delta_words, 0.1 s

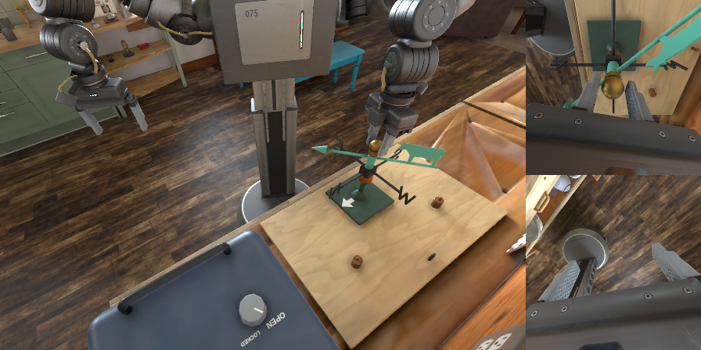R -400 376 537, 0 100 0, -100 0 -5, 110. L 259 445 489, -4 100 -1, 31 0 -95, 39. Camera 679, -5 74 67, 100 7 0

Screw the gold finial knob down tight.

R right 0 L left 1 away 1 ccw 31
